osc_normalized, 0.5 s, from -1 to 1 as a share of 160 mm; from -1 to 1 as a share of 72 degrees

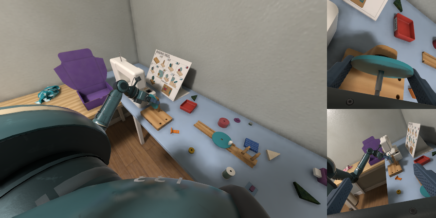R 363 -256 354, 24 97 -7, 93 -25 -27, 110. L 512 383 112, 61 -42 -67, -24 -91 35, 96. Base. Head 32 43. Camera 100 44 536, 62 39 -68, 53 -85 0

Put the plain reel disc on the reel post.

[0.000, 0.000, 0.000, 0.000, 0.000, 0.000, -1.00, 0.055, -0.017, -0.004, 0.000, 0.000, 0.000, -0.57, 0.000, 0.000, 0.000, 0.000, 0.000]
